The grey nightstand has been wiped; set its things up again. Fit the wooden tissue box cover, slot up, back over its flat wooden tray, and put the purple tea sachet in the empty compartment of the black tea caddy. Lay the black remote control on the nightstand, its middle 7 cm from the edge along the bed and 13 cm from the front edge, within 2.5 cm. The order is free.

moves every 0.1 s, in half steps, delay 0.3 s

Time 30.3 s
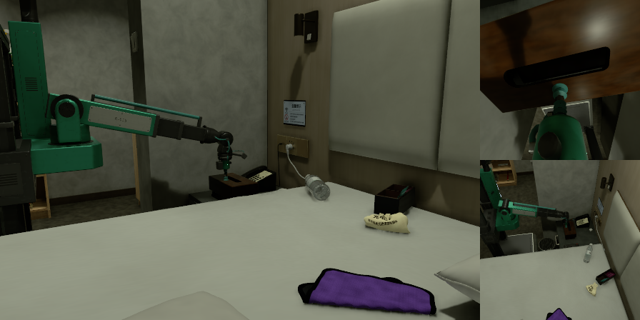C511 R482601666502600501548500412000e459547656

R500510500
R500522500
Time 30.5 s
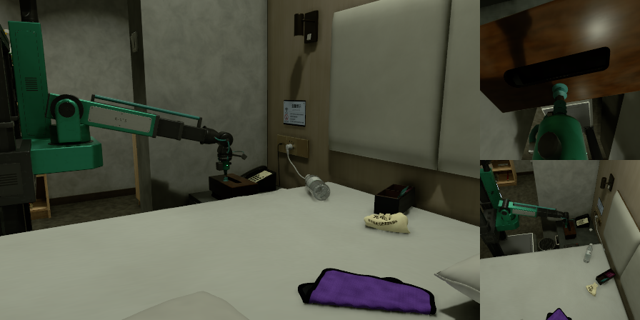C511 R482602666502600501548500412000e459547656

R498526501
R498524501
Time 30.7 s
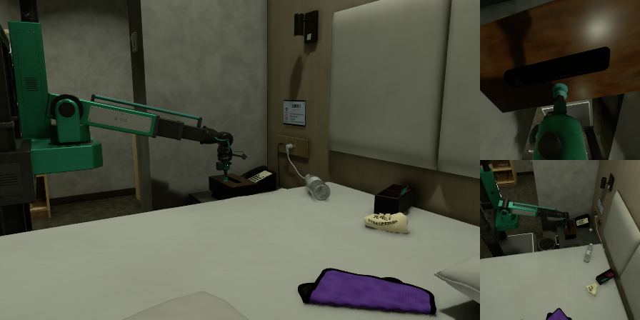C511 R482602666502600501548500412000e459547656

R500520500
R500520500500500500530
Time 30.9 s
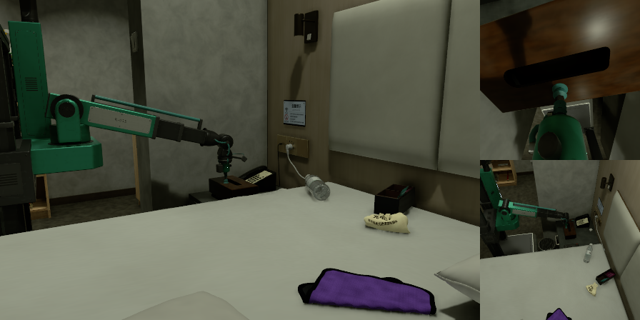C511 R482605666502600501548500412000e459550656

R500512500
hold
